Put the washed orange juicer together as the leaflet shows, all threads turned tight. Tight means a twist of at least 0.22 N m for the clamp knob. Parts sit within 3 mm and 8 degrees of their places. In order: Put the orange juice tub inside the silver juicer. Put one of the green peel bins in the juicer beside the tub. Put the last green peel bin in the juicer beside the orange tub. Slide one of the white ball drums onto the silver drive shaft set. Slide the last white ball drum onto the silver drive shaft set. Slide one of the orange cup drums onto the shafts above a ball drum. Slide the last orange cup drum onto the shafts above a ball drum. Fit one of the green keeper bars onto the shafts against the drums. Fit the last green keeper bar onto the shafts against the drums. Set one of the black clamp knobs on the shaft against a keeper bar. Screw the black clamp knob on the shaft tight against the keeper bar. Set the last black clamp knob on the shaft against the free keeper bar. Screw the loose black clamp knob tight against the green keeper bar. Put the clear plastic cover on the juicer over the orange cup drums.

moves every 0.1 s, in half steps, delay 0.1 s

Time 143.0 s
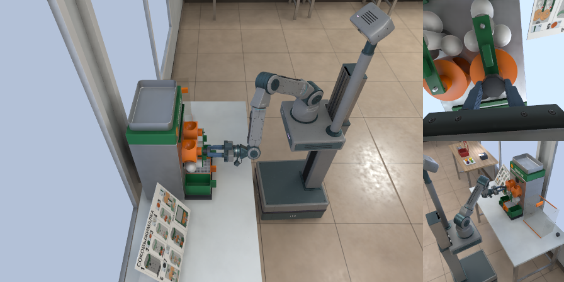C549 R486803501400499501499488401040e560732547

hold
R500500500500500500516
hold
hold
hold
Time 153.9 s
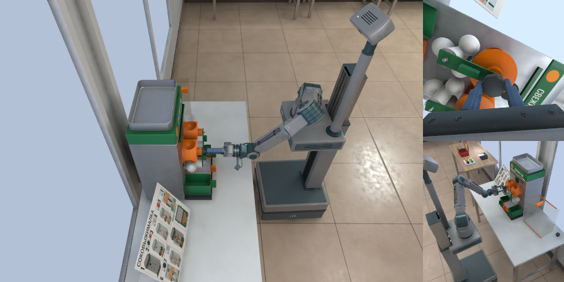C549 R485804501400499501500409459040e604741504

R500500502390500500500
R498500502390500500500
R498500502390500500500
R498500502390500500500
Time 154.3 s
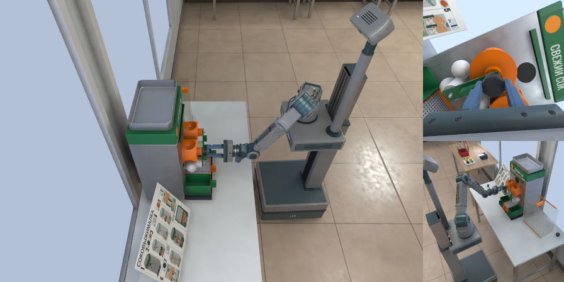C549 R485804501400499501501408539040e596735510

R500500502390500500500
R500500502390500500500
R500500502390500500500
R500500502388500500500
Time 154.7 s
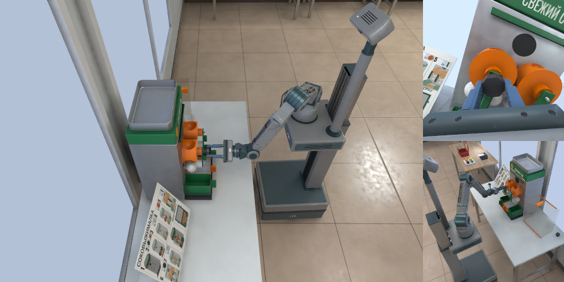C549 R485804501400499501502466594040e589732517

R500500502388500500500
R500500502390500500500
R500500502390500500500
R500500502390500500500
